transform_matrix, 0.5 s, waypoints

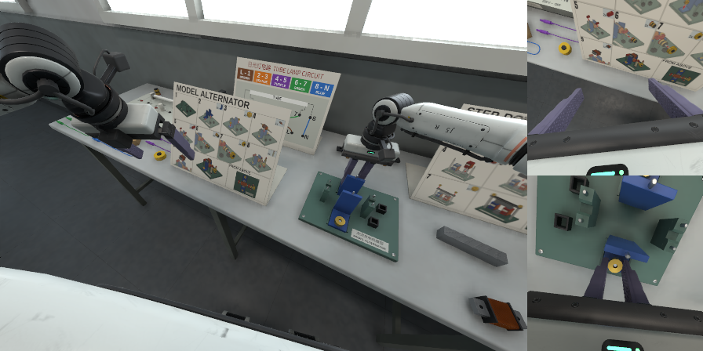R 575 -187 39, 0 0 -100, 13 99 0, 26. L 429 342 192, 41 7 -91, 18 -98 0, 128. Base. Head 12 48. Camera 147 17 496, 65 14 -75, 21 -98 0
right matrix: -0.992 0.128 -0.002 0.575 0.128 0.992 0.003 -0.187 0.002 0.003 -1.000 0.039; gripper: 0.026
left matrix: 0.895 0.176 0.410 0.429 0.160 -0.984 0.072 0.342 0.417 0.001 -0.909 0.192; gripper: 0.128
base: 0.000 0.000 0.000
head: 0.214 0.844

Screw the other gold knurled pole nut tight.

right matrix: -0.793 0.609 0.000 0.575 0.609 0.793 0.003 -0.187 0.002 0.003 -1.000 0.039; gripper: 0.000
base: -0.001 0.000 0.000
